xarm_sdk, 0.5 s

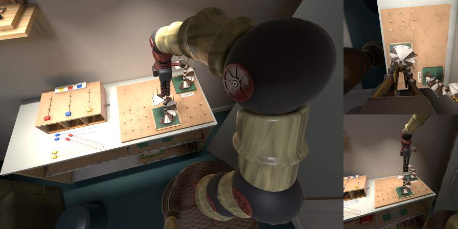R 521 122 278, 1 0 -100, 100 3 1, 13. Camera 42 180 876, 49 -10 -86, -19 -98 0
arm.set_servo_cartesian([521.0, 122.0, 278.0, 179.4, 0.0, 91.6])
arm.set_gripper_position(84)

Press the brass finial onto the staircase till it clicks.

arm.set_servo_cartesian([521.7, 122.8, 268.9, 179.4, 0.0, 91.6])
arm.set_gripper_position(2)
